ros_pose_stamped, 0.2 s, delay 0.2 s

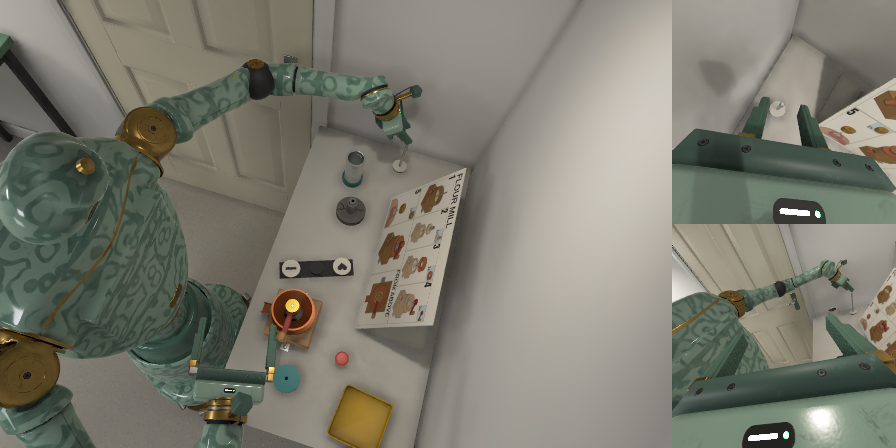R 373 -75 434, -23 97 -7, 96 21 -18, 110. L 583 612 187, 53 18 -83, 31 -95 -1, 40. Base. Camera 535 -202 1260, -6 41 -91, 96 27 6
right_pose: {position: {x: 0.3727, y: -0.0750, z: 0.4339}, orientation: {x: -0.505, y: -0.528, z: -0.374, w: 0.571}}
right_gripper: {position: 0.1100}
left_pose: {position: {x: 0.5827, y: 0.6117, z: 0.1870}, orientation: {x: -0.945, y: -0.148, z: -0.287, w: 0.052}}
left_gripper: {position: 0.0402}
base: {forward: 0.0000, left: 0.0000, turn_left: 0.000}

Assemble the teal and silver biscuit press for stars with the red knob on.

right_pose: {position: {x: 0.3728, y: -0.0750, z: 0.4338}, orientation: {x: -0.505, y: -0.529, z: -0.374, w: 0.571}}
left_pose: {position: {x: 0.5888, y: 0.6128, z: 0.1617}, orientation: {x: -0.945, y: -0.148, z: -0.287, w: 0.051}}
